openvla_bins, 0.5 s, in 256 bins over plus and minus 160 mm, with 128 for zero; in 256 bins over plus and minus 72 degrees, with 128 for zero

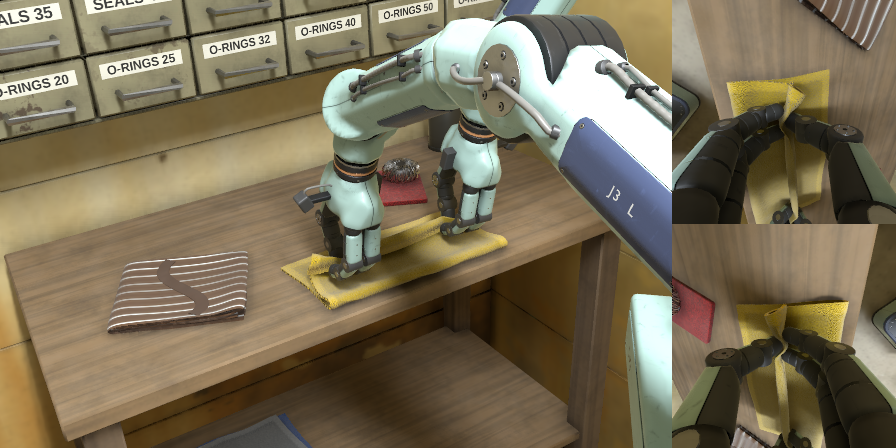R 191 -8 1228, -9 72 69, 40 66 -63, 0, tips 0 -13 177, 15 7 178, -15 7 179. L 9 53 1138, -9 72 69, -50 -63 59, 0, tips 0 12 176, 15 -9 177, -15 -9 177. Camera 610, -7 -89 -46

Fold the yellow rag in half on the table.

126 129 132 128 128 129 54 128 104 132 128 153 131 128 155 132 127 128 132 129 128 128 55 128 150 133 128 107 132 128 106 132
